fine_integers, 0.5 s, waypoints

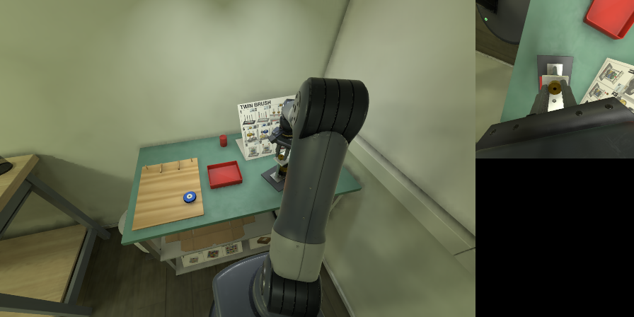R 491 -202 994, 0 0 -100, 78 63 0, 25. Base. Head -16 46. Camera 19 131 1543, 67 -19 -72, -28 -96 0
49144,-20215,99445,-13567,-28334,-57,2530,0,0,0,-2789,8025

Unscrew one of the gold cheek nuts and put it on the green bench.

49188,-20188,99139,-13508,-28353,-13,1568,4,-5,0,-2818,8012
